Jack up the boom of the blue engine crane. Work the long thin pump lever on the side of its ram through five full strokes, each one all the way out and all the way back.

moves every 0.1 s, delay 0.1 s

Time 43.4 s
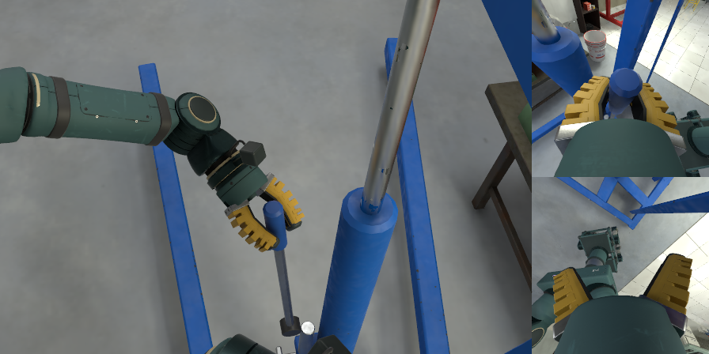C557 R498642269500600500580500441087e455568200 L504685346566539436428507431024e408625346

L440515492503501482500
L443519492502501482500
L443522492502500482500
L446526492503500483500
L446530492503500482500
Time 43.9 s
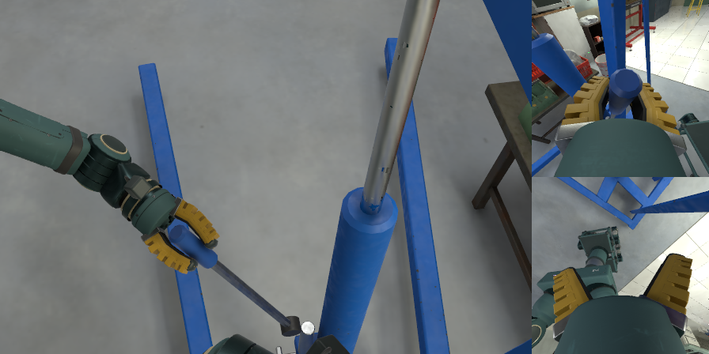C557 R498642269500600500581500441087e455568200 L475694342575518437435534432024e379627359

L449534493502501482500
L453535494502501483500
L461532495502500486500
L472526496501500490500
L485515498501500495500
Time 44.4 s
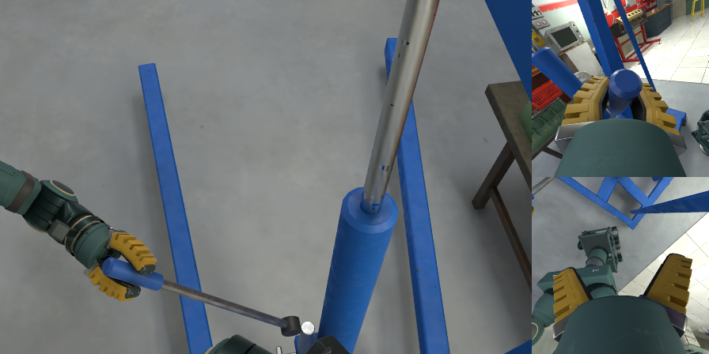C557 R498642269500600500581500441087e455568200 L452709339578498437448554434024e358646365

L493507499
L498503500
hold
L500501501
L509493502499500505500
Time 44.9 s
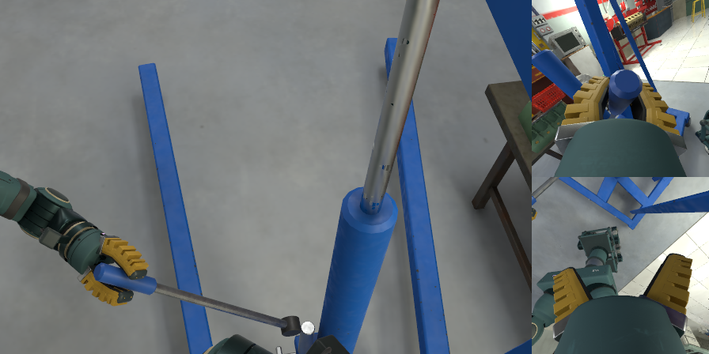C557 R498642269500600500581500441087e455568200 L450711338577496437449556435024e356650365

L520483504498500510500
L533474505498500514500
L542470507498500517500
L547470508498500518500
L550472508498499519500
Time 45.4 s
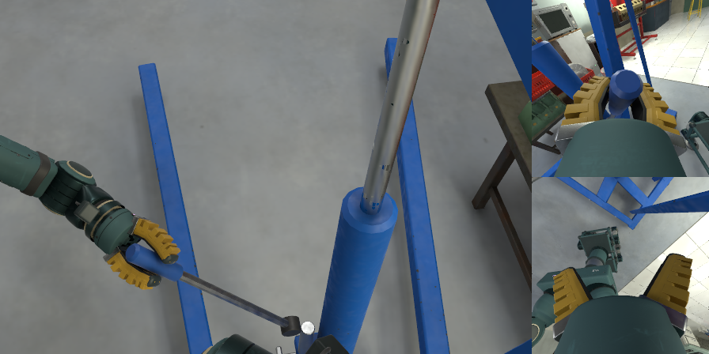C557 R498642269500600500581500441087e455568200 L465699341576511436438542433023e366637364

L551476509497499518500
L552480509497500518500
L553484509498500518500
L555487510498499518500
L554491510498499518500
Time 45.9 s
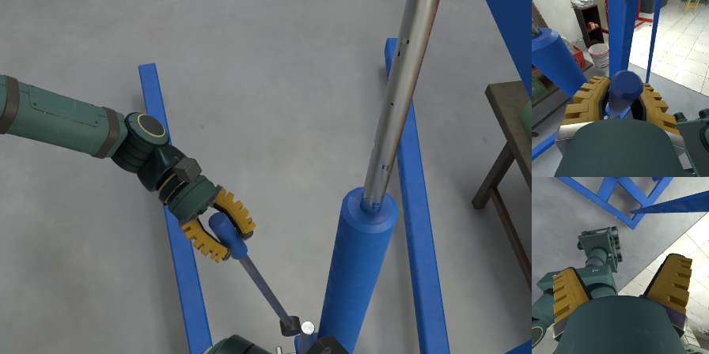C557 R498642269500600500581500441087e455568200 L493687345569532435429516432023e392623354

L553494510498499517500
L545498508498499514500
L532500506499499510500
L504501502500500502500
L477501499501500493500
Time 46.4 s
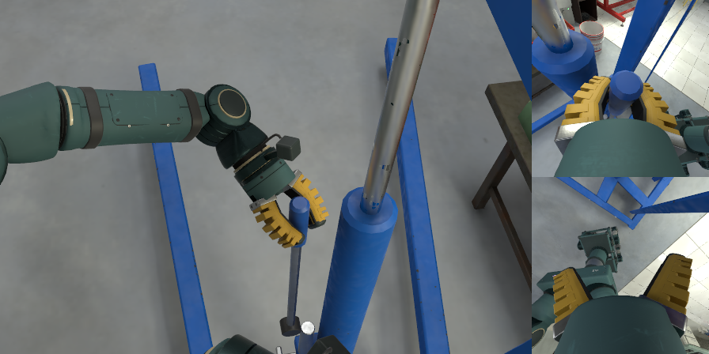C557 R498642269500600500581500441087e455568200 L515685348560546434427496431023e417631341

L456503497502500487500
L445506495503500484500
L441511494503500483500
L441514494502500483500
L442518494502500483500
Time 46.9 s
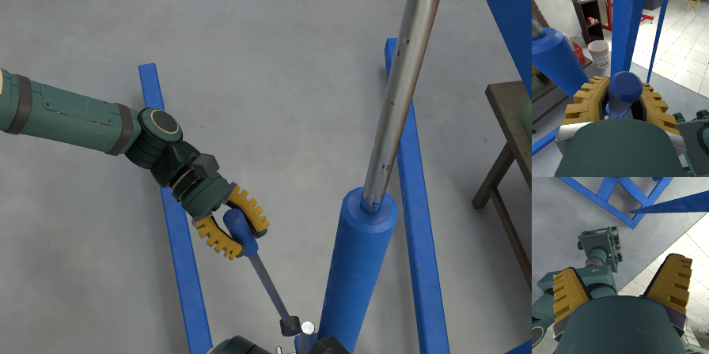C557 R498642269500600500581500441087e455568200 L492688344570531436429518432022e396623352

L444522494503500482504
L445526494503500482500
L446530494503500482500
L448534494502500482500
L451536495502500483500
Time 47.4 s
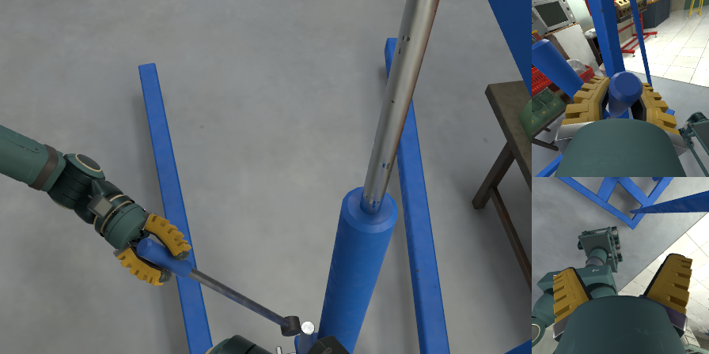C557 R498642269500600500581500441087e455568200 L465699340577510437440543433022e369633363

L459534496502500485500
L471526498502500489500
L493508501501500498500
L514489504499500508500
L531475507498500514500
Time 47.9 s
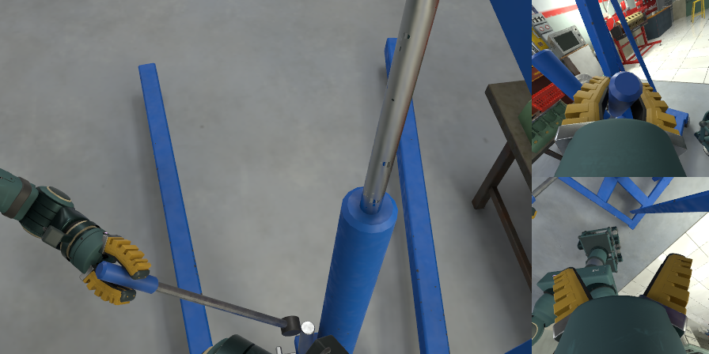C557 R498642269500600500581500441087e455568200 L451710338578497437449555434022e357649365

L541470508498500517500
L546470509498500518500
L549472510498499519500
L551475510497499519500
L552479511497499518500
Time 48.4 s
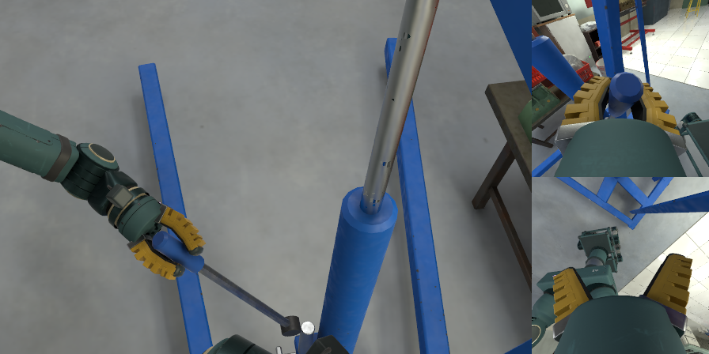C557 R498642269500600500581500441087e455568200 L475693342575519436434533433022e375629361

L554483511498499518500
L555486511498499518500
L556490512498499519500
L555494512498499518500
L546497510498499515500
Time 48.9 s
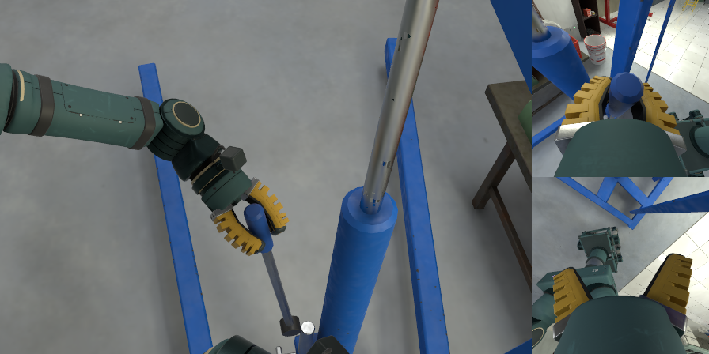C557 R498642269500600500581500441087e455568200 L504685346565539435427506432022e403624349

L533500508499499511500
L506501504500499502500
L478501500501500493500
L456503498502500487500
L444506496503500484500
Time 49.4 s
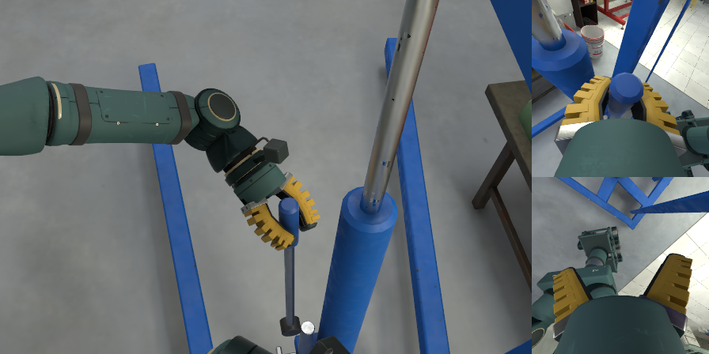C557 R498642269500600500581500441087e455568200 L510685347563541434427502431021e414629343

L441510495503500483500
L441514495503500483500
L442518495503500482500
L443522495503500482500
L444526495503500482500
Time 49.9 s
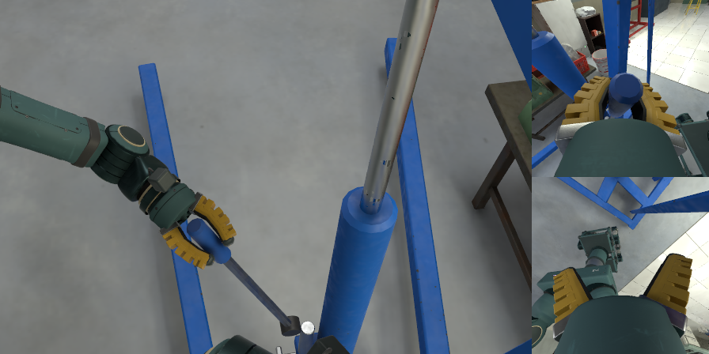C557 R498642269500600500581500441087e455568200 L481691342574523436432529432021e385624357

L447529495502500483500
L448534495502500482500
L451536496503500482500
L460532497502500486500
L471526499502500490500
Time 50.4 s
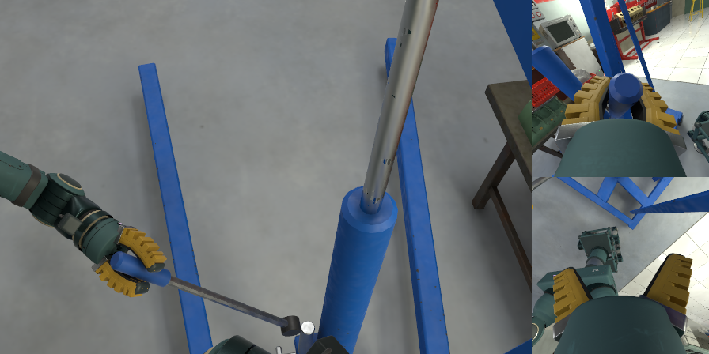C557 R498642269500600500581500441087e455568200 L455706338577501437445552434021e362642365

L483517500501500494506
hold
hold
hold
L496504502
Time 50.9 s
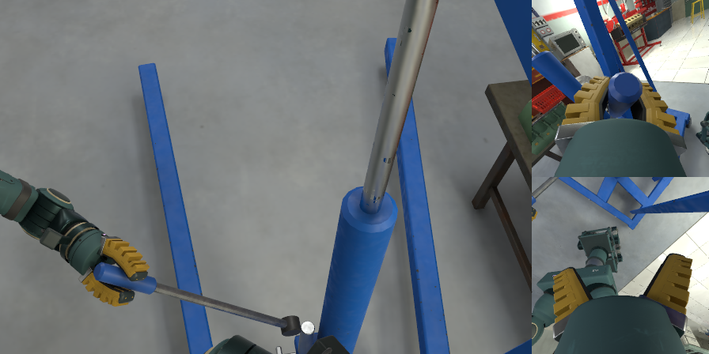C557 R498642269500600500581500441087e455568200 L451711338577496436450557435021e356650365

hold
hold
L507494504499499506500
L519483506499499511500
L533474507498500514500
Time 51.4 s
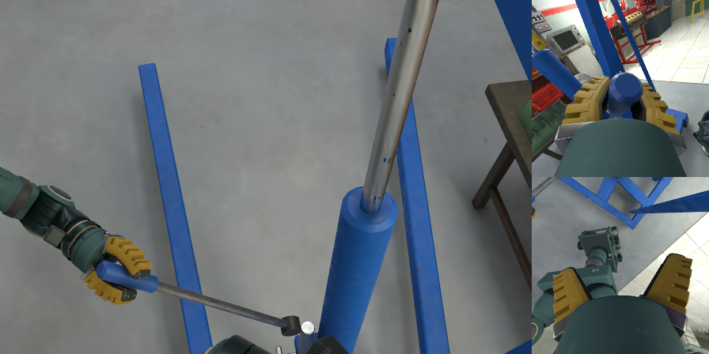C557 R498642269500600500581500441087e455568200 L453708338577499437447553434021e357648365

L541470509498500517500
L546471510498499518500
L549472510498499519500
L551476510497499519500
L553479511497499518500
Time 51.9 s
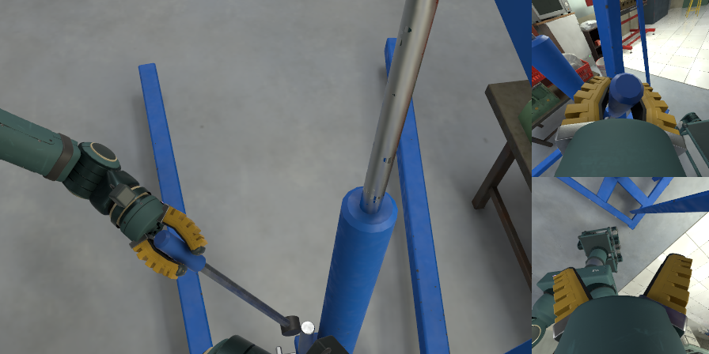C557 R498642269500600500581500441087e455568200 L476693342574520436434532432021e376629360

L554483511498499518500
L554487511498500518500
L555491512498500518500
L554494511498499518500
L544497510498499515500
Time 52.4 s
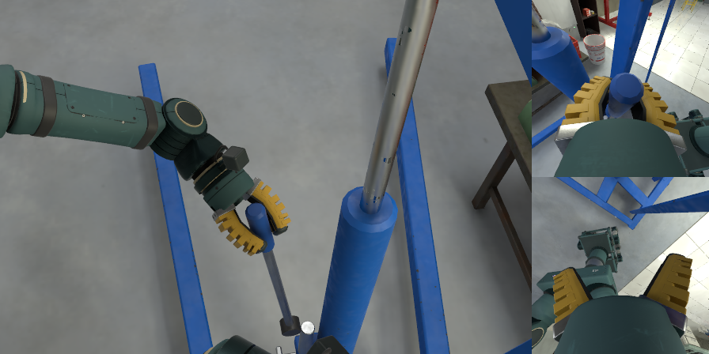C557 R498642269500600500581500441087e455568200 L505685346564539434427506432021e404624348

L531499508499499510500
L504500504500499501500
L477501500501499493500
L455503497502499487500
L444506495503500484500
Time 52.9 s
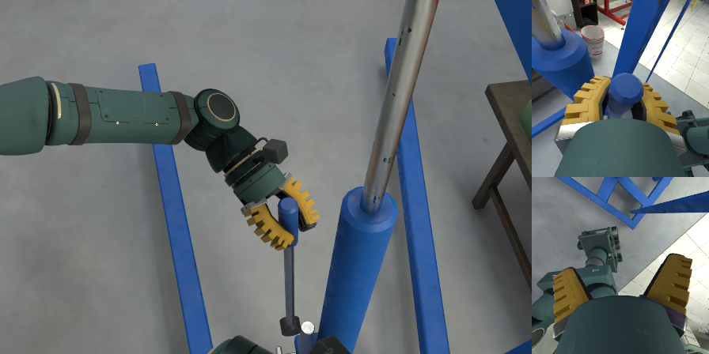C557 R498642269500600500581500441087e455568200 L510685347563541435428502431021e413629343

L440510494503500483500
L440514494503500482500
L442518494503500482500
L442522494503501482500
L445526495503501483500
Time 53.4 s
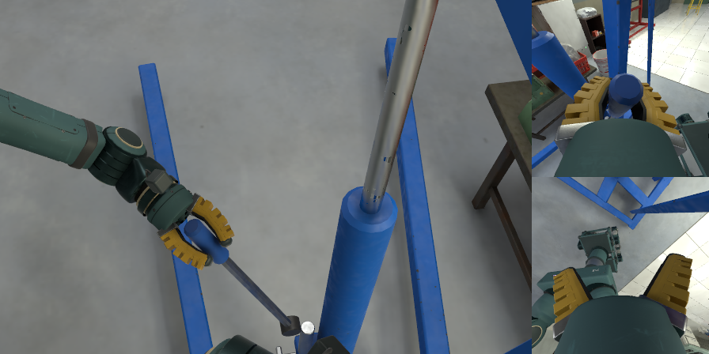C557 R498642269500600500581500441087e455568201 L481691342574523437433528432021e384625357

L446530495502500482500
L448533495502500482500
L451536496503500482500
L460533497503500485500
L471526498502500489500
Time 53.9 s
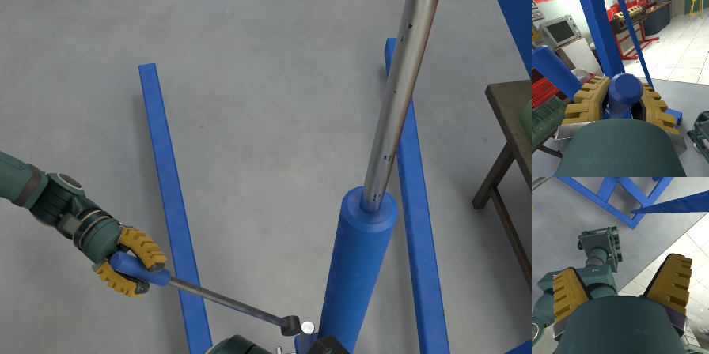C557 R498642269500600500581500441087e455568200 L455706338577501437445552434021e362642365

L492508501500500498500
L512490505499500507500
L530476507499500514500
L540470509498499517500
L545470510498499518500
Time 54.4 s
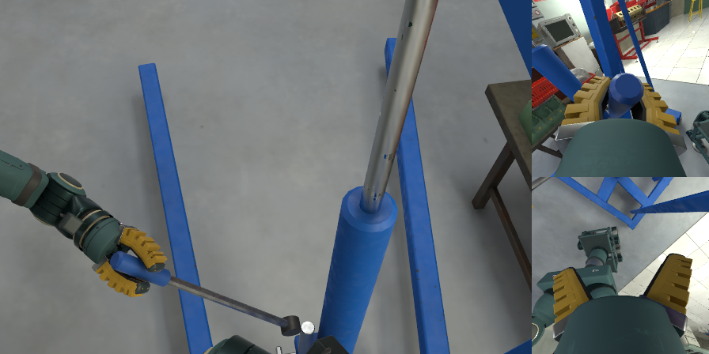C557 R498642269500600500581500441087e455568200 L460703339577506436442547434021e362642365

L548472510497499518500
L550475510497499518500
L552478511498500519500
L554482511498500519500
L554486511498499518500
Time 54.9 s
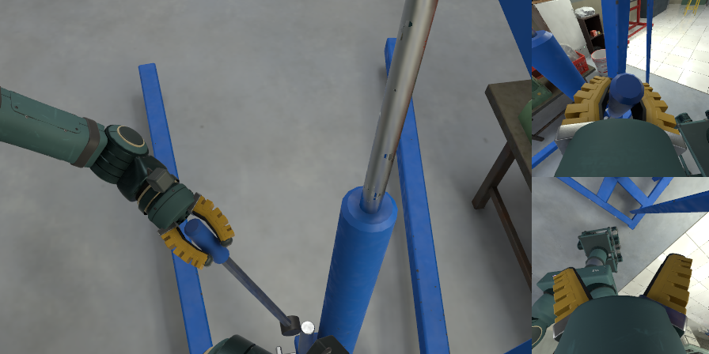C557 R498642269500600500581500441087e455568200 L486689343571527435430523432021e385625357

L554490511497499518500
L554493512498499518500
L546496510499499515500
L535499508499499511500
L518500506499499506500
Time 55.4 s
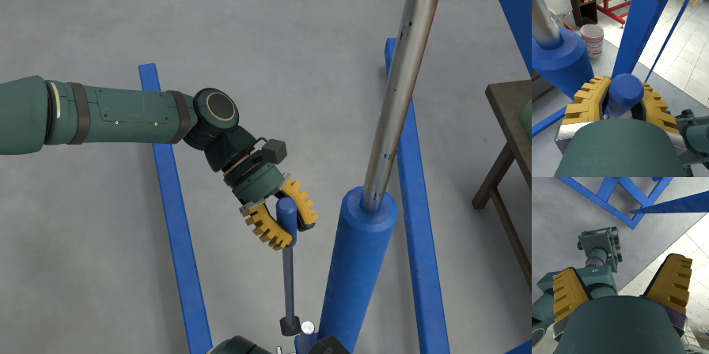C557 R498643269500600500581500441087e455568200 L513685347561544434427498431021e413628343

L506500504
hold
hold
L501499503500500500521
hold
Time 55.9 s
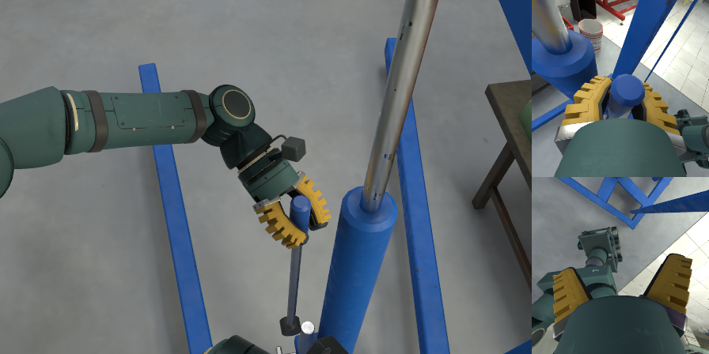C557 R498642269500600500581500441087e455568200 L516685348559546434428495431020e419633340

hold
hold
L499500501501500500507
L492495506501500499500
L483490513
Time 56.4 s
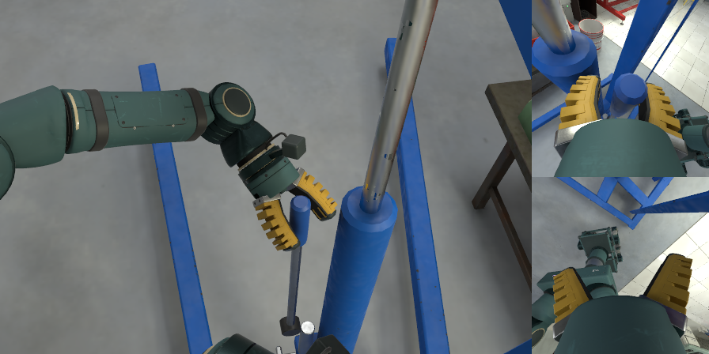C557 R498642269500600500581500441087e455568200 L516685349559546434428496431052e419633340

L474484523500500499500
L469478532500500499535
L467475536
L468476536
L473480530
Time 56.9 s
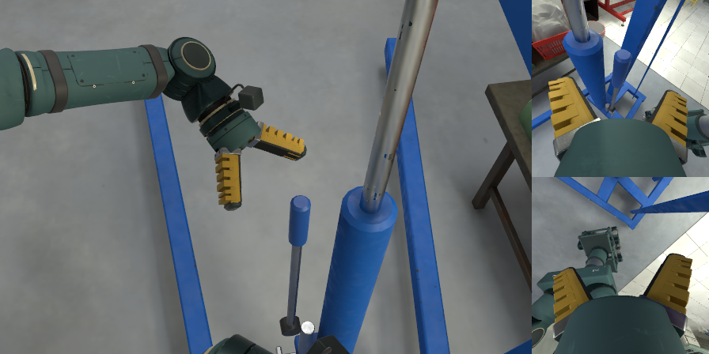C557 R498642269500600500581500441087e455568200 L501674363561545435428497431087e409626346

L479485523
L488492512
L496496505
L500499500
hold
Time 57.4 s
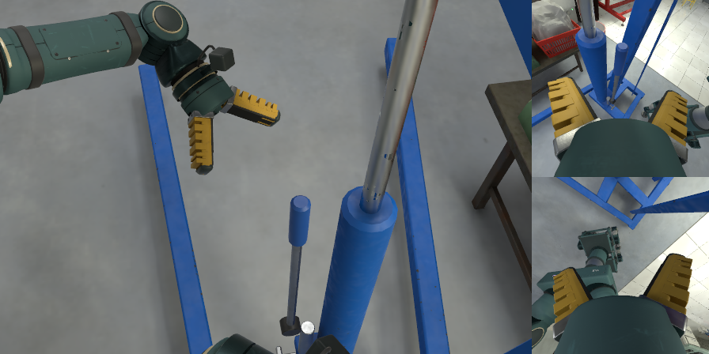C557 R498642269500600500581500441087e455568200 L494669371560545434428497431087e404625348

hold
hold
hold
hold
hold
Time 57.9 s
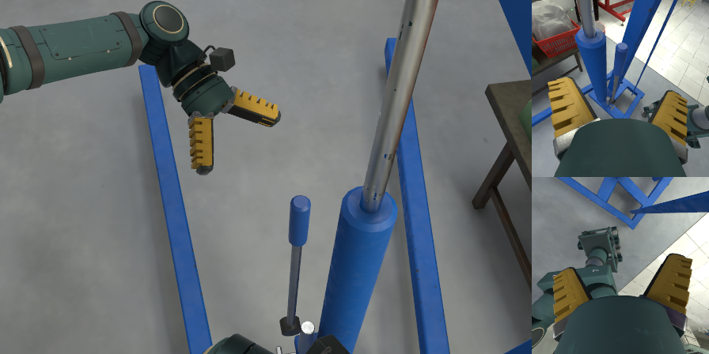C557 R498642269500600500581500441087e455568200 L494669371560545434428497431087e404625348

hold
hold
hold
hold
hold
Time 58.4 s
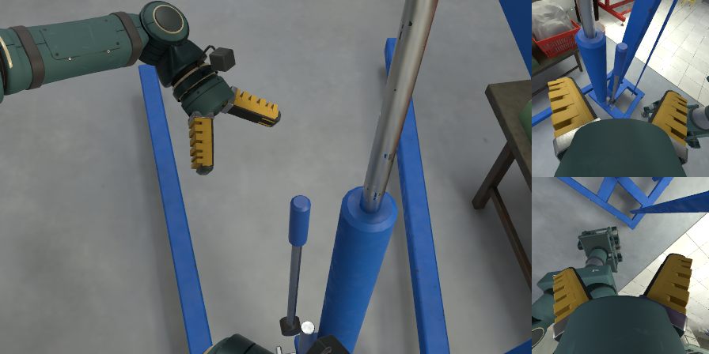C557 R498642269500600500581500441087e455568200 L494669371560545434428497431087e404625348

done
